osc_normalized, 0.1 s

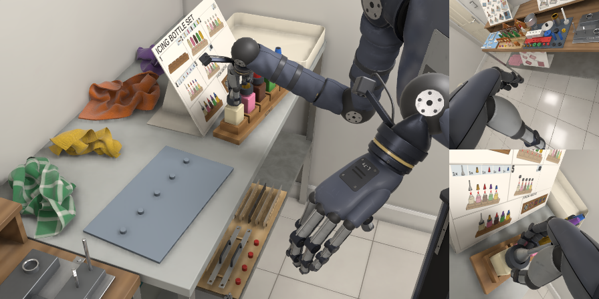R 237 -603 130, 0 0 -100, -36 -93 0, 37, tips 14 18 124, 24 71 125, 6 69 125, -10 43 56, -22 42 51. L 498 201 437, 0 0 -100, -100 0 0, 96, tips 15 12 123, 21 -106 124, 4 -106 125, -13 -107 122, -28 -104 102. Camera 856 610 997, -34 -71 -62, -90 44 0

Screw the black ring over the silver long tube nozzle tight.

[0.000, 0.001, 0.003, 0.000, 0.000, 0.139, 0.11, 0.000, -0.011, 0.000, 0.000, 0.011, 0.001, 0.000, 0.010, 0.001, 0.000, 0.000, 0.000, 0.000, 0.000, 0.000, 0.000, 0.000, 0.000, 0.000, 0.000, 0.000, -1.00, 0.000, 0.000, 0.000, 0.000, 0.000, 0.000, 0.000, 0.000, 0.000, 0.000, 0.000, 0.000, 0.000, 0.000, 0.000]
